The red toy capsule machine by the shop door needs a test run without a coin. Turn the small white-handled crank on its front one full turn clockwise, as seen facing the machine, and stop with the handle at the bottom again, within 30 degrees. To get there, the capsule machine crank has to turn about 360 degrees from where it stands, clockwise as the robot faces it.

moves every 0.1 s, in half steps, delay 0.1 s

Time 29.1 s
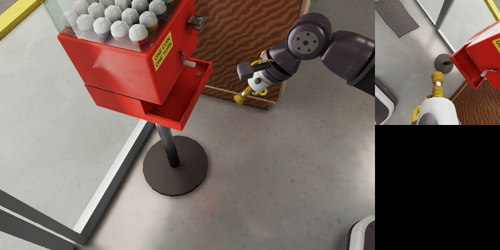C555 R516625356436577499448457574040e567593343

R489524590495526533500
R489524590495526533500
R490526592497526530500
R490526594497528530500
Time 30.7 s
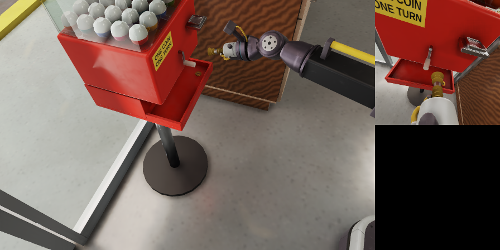C555 R503644416414534538519454586040e562627380

hold
R498500500
R487508507
R476520517
R460530524
R453532527
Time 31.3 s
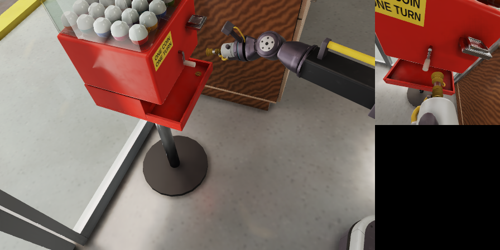C555 R500646418414534538519454586040e558630383

R450528525
R456522519
R465518508
R474518499
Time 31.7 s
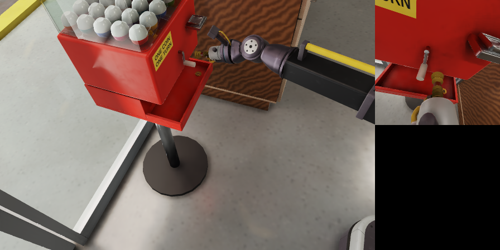C555 R490651422414534538519454586040e550634387

R480518486
R485516473
R482512460
R481506452
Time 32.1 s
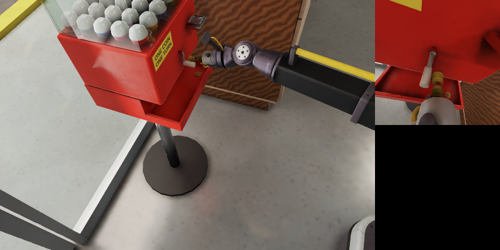C555 R487655419414534538519454586040e547637383

R478494448
R479482450
R479468456
R482458462
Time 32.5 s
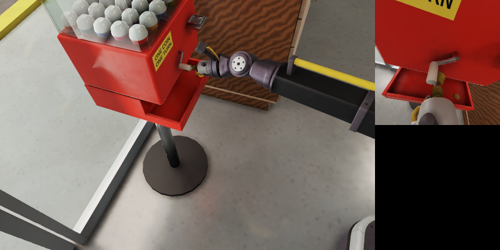C555 R483653409414534538519454586040e543634375

R487448473
R495442486
R500440502
R505444512
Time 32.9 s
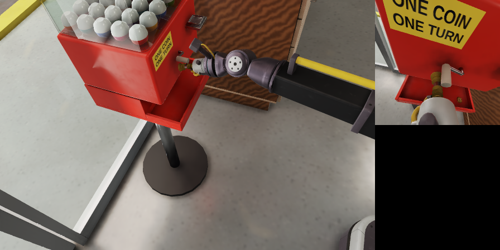C555 R480643404414534538519454586040e542625372

R511450525
R518456534
R521466544
R521478548
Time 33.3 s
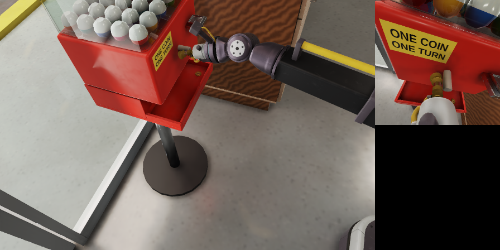C555 R483634409414534538519454586040e544618377

R521492550
R523502550
R521514546
R521528542
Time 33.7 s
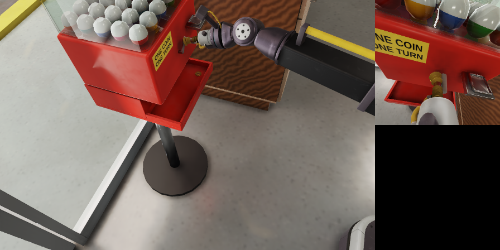C555 R487633419414534538519454586040e548618385

R516538537
R513546529
R508550517
R505554506
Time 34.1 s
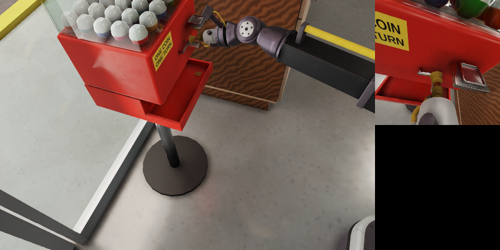C555 R489639425414534538519454586040e549623390

R497554494
R492550483
R490542477
R489532475
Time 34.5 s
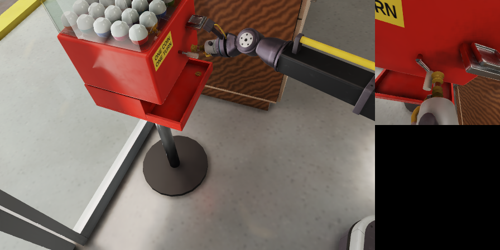C555 R489650424414534538519454586040e549633389

R490520477
R492514481
R495506488
hold
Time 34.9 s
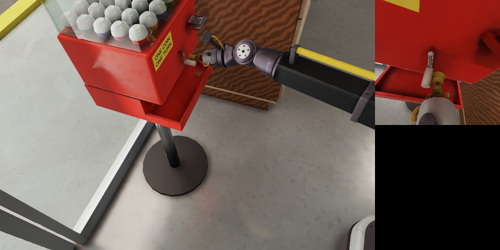C555 R487654420414534538519454586040e548636385

hold
hold
hold
R514496497
R529490493
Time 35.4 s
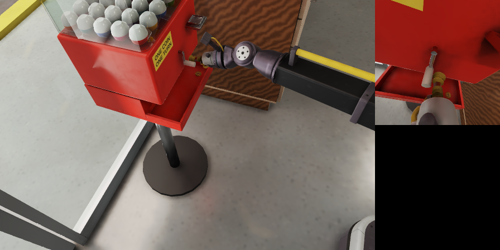C555 R488654420414534538519454586040e548636385

R553480484
R572472476
R587466467
R593462462
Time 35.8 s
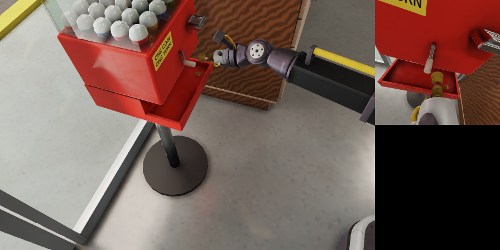C555 R500649415414534538519454586040e560632380

R581466465
R563474471
R537486484
hold
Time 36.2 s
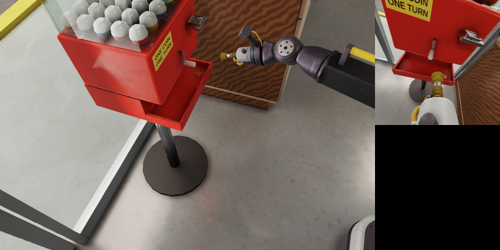C555 R513644410414534538519454586040e573627374

hold
R500500500
hold
hold
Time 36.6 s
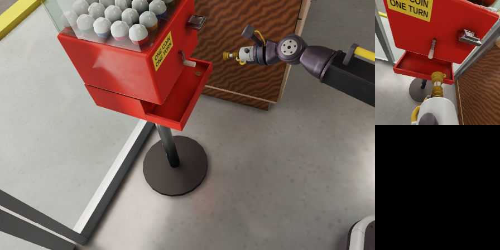C555 R514644410414534538519454586040e573627374

hold
hold
hold
hold
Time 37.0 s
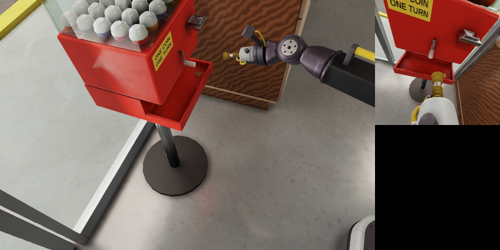C555 R514644410414534538519454586040e573627374

R500500500
done
